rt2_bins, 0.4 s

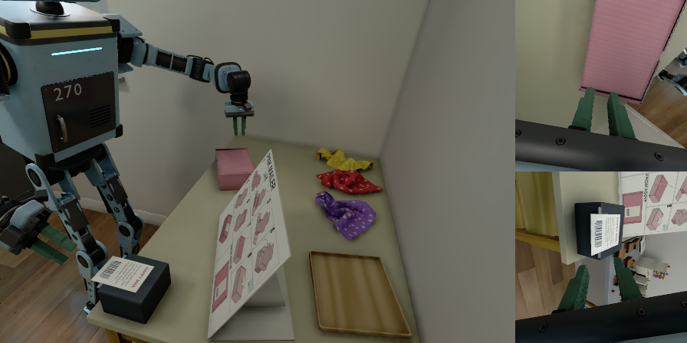R 464 -396 137, 80 20 -57, 48 34 81, 35. L 509 344 170, 4 3 -100, -81 -59 -5, 19. Base. Camera 1019 -656 652, -33 79 -51, 91 42 7

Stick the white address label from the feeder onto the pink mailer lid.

0 134 137 113 150 104 136 183 128 128 128 128 128 128 210 128 128 128
